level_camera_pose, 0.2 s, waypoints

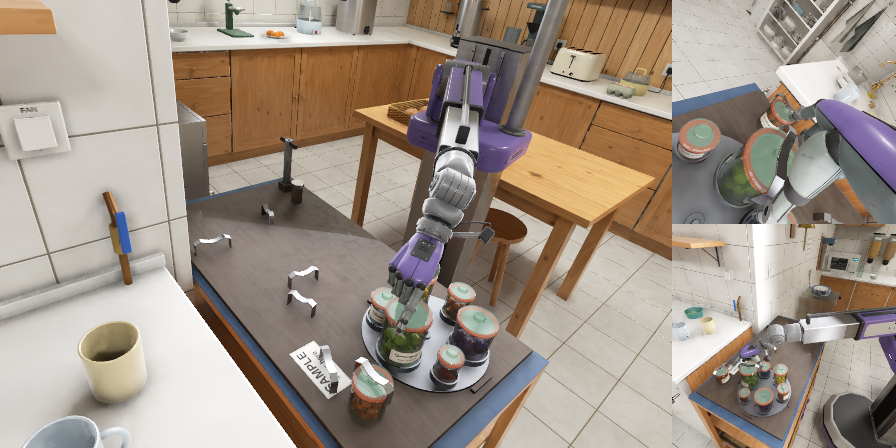R 199 531 567, -5 100 -6, -51 -7 -86, 72, tips 8 -13 120, 21 115 114, 7 33 70, -8 29 64, -17 31 56. Base. Camera 674, 6 54 84, 99 -11 0
R550633392495600494449493414072t500500500i500500500m500500500r500500500l500500500 B500500500

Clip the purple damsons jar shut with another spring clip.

R550633392495600494449492414071t500501500i501501500r500500498l501500501
